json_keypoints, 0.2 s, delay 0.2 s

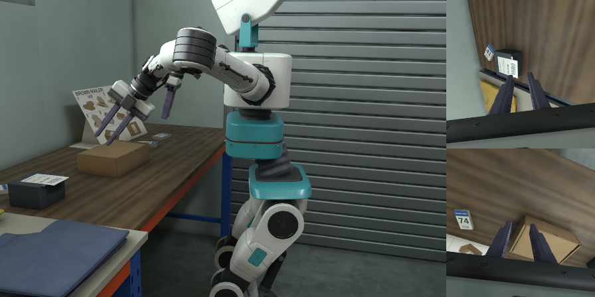R 401 -250 197, 26 0 -97, 0 100 0, 40. L 493 240 210, 61 0 -79, -79 0 -61, 30. Base. Camera 90 1382 483, 4 -97 -25, -100 -5 3
{"right": {"points": [370.3, -249.5, 312.6, 401.4, -279.5, 196.7, 401.5, -219.9, 196.6]}, "left": {"points": [418.9, 239.8, 304.3, 472.9, 239.9, 194.2, 512.3, 239.9, 224.9]}, "base": [0.0, 0.0, 0.000]}

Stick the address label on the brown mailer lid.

{"right": {"points": [370.3, -249.4, 312.5, 401.5, -279.4, 196.7, 401.5, -219.8, 196.6]}, "left": {"points": [450.5, 275.1, 237.2, 516.3, 266.8, 134.1, 551.7, 262.9, 169.1]}, "base": [0.0, -0.1, 0.000]}
